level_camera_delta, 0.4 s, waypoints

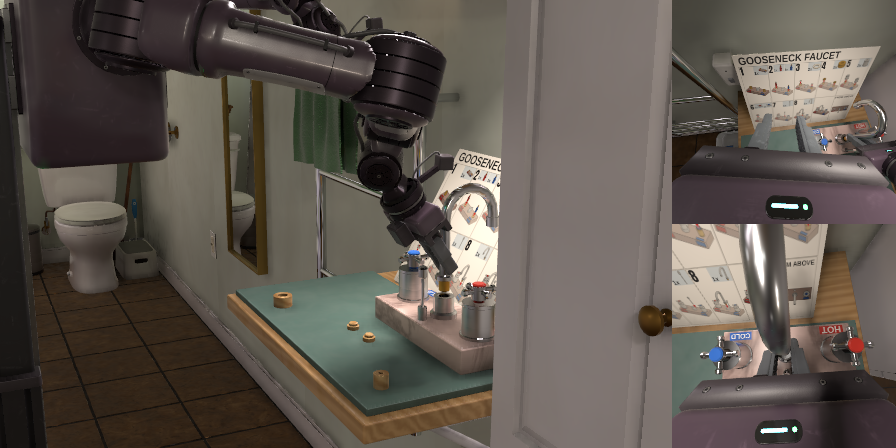R 172 381 1309, 51 82 24, 42 1 -91, 16. L 100 171 1539, 65 75 15, 22 1 -98, 34. Base. Camera 522, 0 23 97, 100 1 0

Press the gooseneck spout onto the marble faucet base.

R500509500500500500484 L500500500500500500500 B500500500
